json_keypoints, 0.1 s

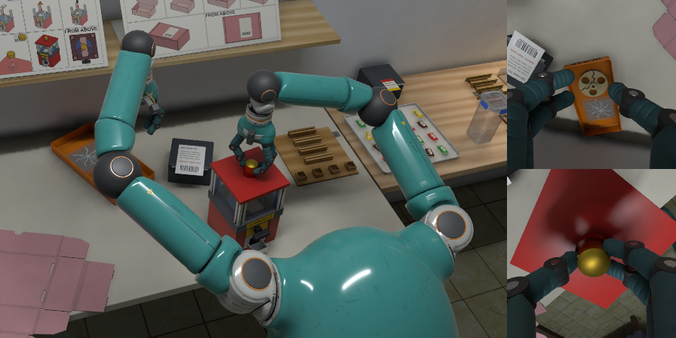R 432 89 257, 0 0 -100, -67 -74 0, 21, tips 0 -19 145, 12 18 146, -12 20 146. L 578 324 291, 0 0 -100, -21 98 0, 31, tips 0 25 145, 12 -24 147, -12 -24 146. Base. Camera -531 587 1318, 63 -33 -70, -36 -93 12
{"right": {"points": [432.3, 88.5, 377.2, 445.6, 103.8, 257.1, 418.0, 73.5, 257.2], "thumb": [0.0, -19.1, 145.0], "index": [11.5, 18.5, 146.4], "middle": [-11.5, 19.6, 146.3]}, "left": {"points": [577.9, 324.4, 411.5, 572.6, 349.5, 291.5, 583.2, 299.5, 291.5], "thumb": [0.0, 24.5, 145.4], "index": [11.5, -23.7, 146.8], "middle": [-11.5, -23.6, 146.4]}, "base": [0.0, 0.0, 0.000]}

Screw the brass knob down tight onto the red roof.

{"right": {"points": [432.2, 88.3, 378.2, 443.9, 93.6, 258.2, 419.7, 83.8, 258.2], "thumb": [0.0, -2.5, 138.9], "index": [11.5, 5.5, 142.2], "middle": [-11.5, 6.4, 142.0]}, "left": {"points": [577.5, 324.4, 411.8, 572.3, 349.7, 291.8, 583.0, 299.3, 291.8], "thumb": [0.0, 24.1, 145.3], "index": [11.5, -24.0, 146.9], "middle": [-11.5, -23.8, 146.5]}, "base": [0.0, 0.2, 0.000]}
